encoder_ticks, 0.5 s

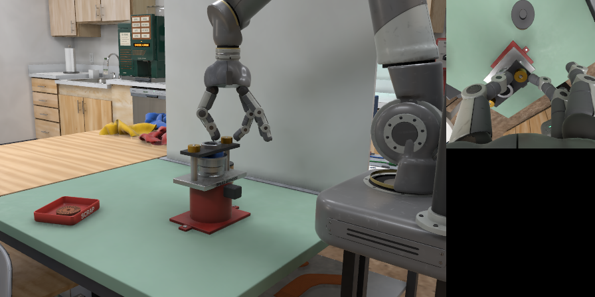R joints -11 7 -13 114 -17 70 113, 505 -10 210, 0 0 -100, -71 -70 0, 31, tips 0 -28 176, 30 97 175, 0 26 178, -30 97 175. Torso joints 689. Camera -218 831 415, 64 -74 -22, -75 -66 1
1923,2130,1898,3342,1854,2840,3336,31,0,-28,176,30,97,175,0,26,178,-30,97,175,689

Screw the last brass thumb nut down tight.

1968,2128,1946,3342,1845,2842,2707,33,0,-30,176,30,124,157,0,27,178,-30,124,157,689
